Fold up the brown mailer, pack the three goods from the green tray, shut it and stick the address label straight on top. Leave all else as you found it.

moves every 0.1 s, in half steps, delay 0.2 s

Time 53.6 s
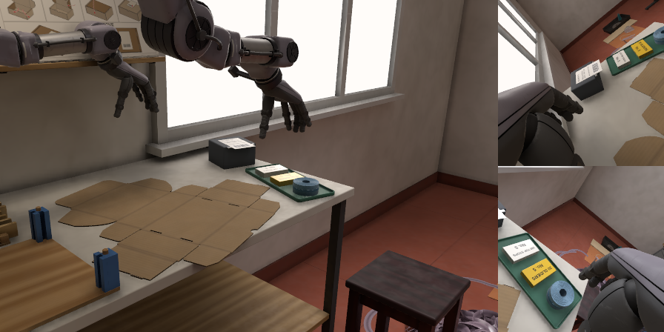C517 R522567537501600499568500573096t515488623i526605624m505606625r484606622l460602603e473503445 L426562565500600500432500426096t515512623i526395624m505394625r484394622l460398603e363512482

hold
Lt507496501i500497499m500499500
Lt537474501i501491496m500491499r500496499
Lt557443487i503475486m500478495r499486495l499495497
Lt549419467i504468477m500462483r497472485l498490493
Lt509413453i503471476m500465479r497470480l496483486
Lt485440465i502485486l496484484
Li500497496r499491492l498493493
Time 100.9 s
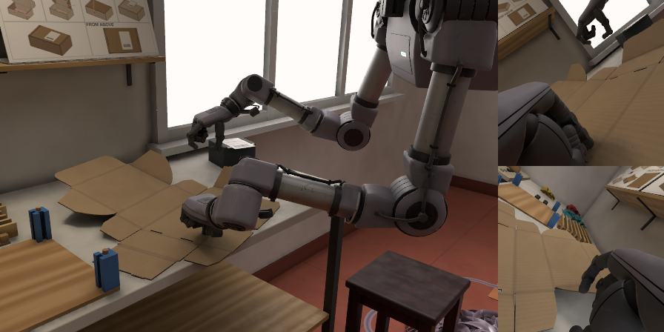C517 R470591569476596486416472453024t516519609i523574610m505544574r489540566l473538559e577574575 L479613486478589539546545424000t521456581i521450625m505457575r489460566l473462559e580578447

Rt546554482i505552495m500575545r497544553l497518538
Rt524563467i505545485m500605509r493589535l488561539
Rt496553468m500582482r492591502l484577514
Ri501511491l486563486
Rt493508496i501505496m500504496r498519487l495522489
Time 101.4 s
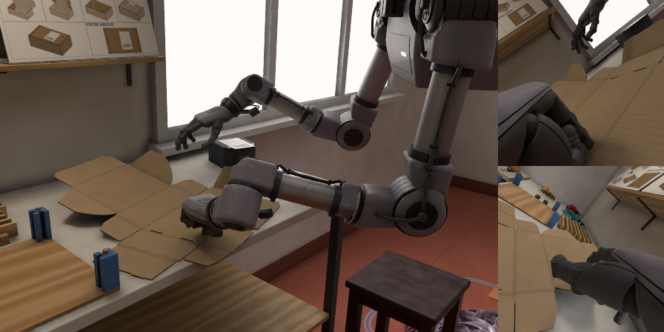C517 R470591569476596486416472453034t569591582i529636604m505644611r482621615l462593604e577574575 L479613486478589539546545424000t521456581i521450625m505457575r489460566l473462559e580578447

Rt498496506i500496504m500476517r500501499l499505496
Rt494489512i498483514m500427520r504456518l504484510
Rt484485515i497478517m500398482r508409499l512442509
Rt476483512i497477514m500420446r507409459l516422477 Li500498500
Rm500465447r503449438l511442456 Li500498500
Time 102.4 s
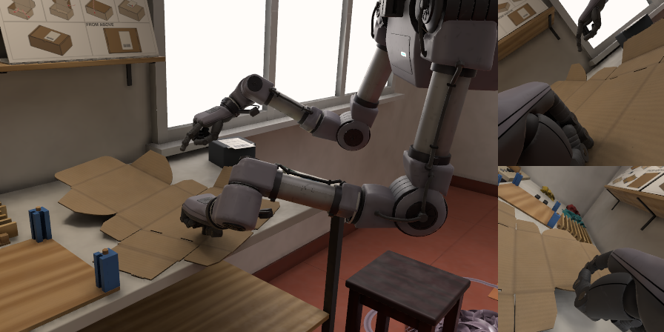C517 R470591569476596486416472453000t534578595i526610621m505539567r489538559l473536556e578574575 L479613486478589539546545424000t521456581i521450625m505457575r489460566l473462559e580578447

R483568529498500508500
R481576531498498510500
R481574531497498512500
R481576533495498511500
R474562515496498509500
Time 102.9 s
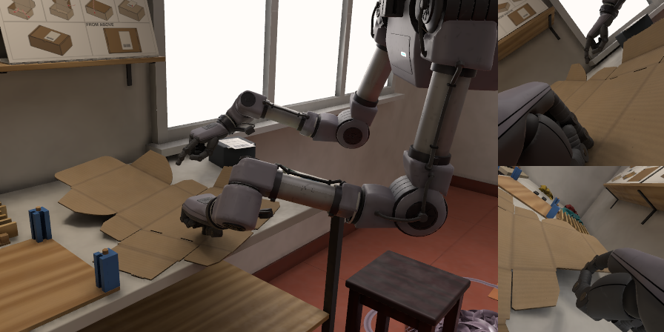C517 R465607576469594484419465453000t533579595i526610621m505540564r489538559l473536555e577573579 L479613486478589539546545424000t521456581i521450625m505457575r489460566l473462559e580578447

R461534481496498507500
R451514452495496505500 Li500498500
R449508444495496505500
R458496456493494505500
R478478479490488508500
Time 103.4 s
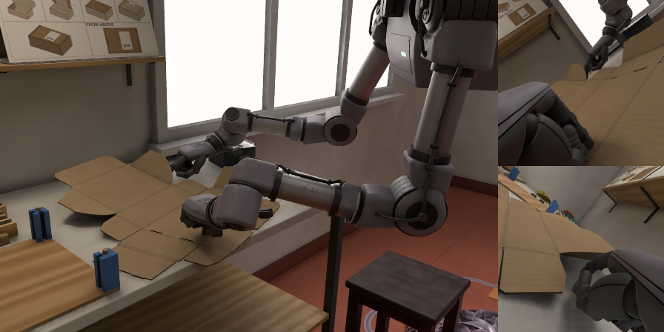C517 R452616567463590477424456452000t533578595i526610621m505540564r489538559l473536555e565571573 L479613486478589539546545424000t521456581i521450625m505457575r489460566l473462559e580578447

R491462494489484512500
R496458499489482512500
R507462495488478510500
R527470489488474510500i500502499
R543478481488472510500
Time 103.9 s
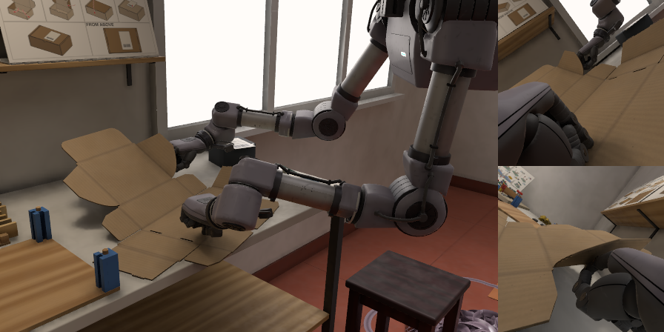C517 R449607564460584463436445446000t533578595i526609622m505540564r489538559l473536555e560567578 L479613486478589539546545424000t521456581i521450625m505457575r489460566l473462559e580578447

R550482478488470510500i500502499
R548488478492468507500
R547504484502466502500i500502500
R545518483509466498500
R545524481511466496500
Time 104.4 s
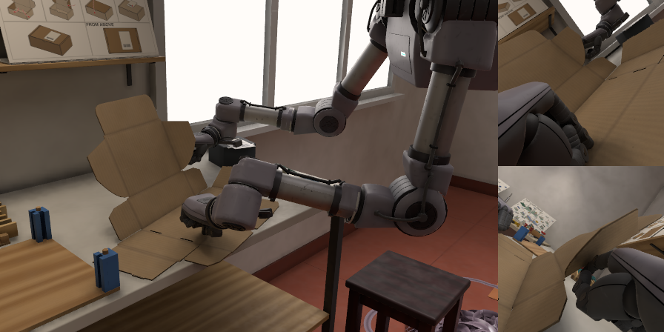C517 R460603559467578447457437435000t533578595i526610621m505540564r489538559l473536555e562566583 L479613486478589539546545424000t521456581i521450625m505457575r489460566l473462559e580578447

R547528480513466497500i500501500
R550532476513466495500
R546524477516470493500t500496503i500501500 Li500497500
R543522481518482494500t500496504
R529514490t500499501i500498500 Li500497500
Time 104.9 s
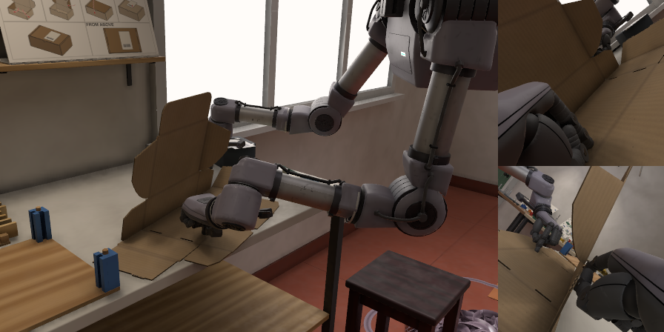C517 R473609553487585450478448417000t533578594i527615620m505540564r489538559l473536555e558566580 L479613486478589539546545424000t521456581i521450625m505457575r489460566l473462559e580578447

R501502504498500500500
R476490517489508504500i500498500
R464482525487522505500i500496501
R464482525489530506500i500495502
R464482523490530506500 Li500498500
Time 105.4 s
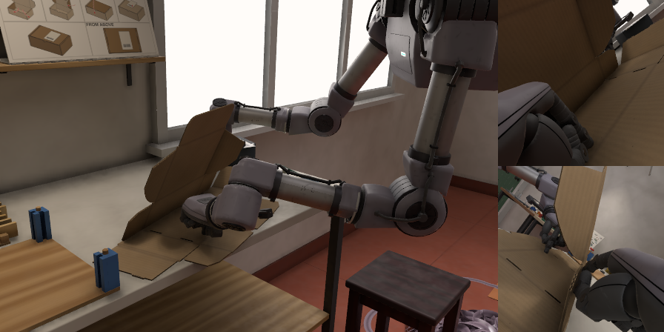C517 R469607554482583447473444421000t532578595i527612620m505540564r489538559l473536555e558566581 L479613486478589539546545424000t521456581i521450625m505457575r489460566l473462559e580578447

R462478522492532507500t500501499i500499500
R461478520492534507500i500501500
R468488526495534505500
R479508540502536500500
R502512556509532496500
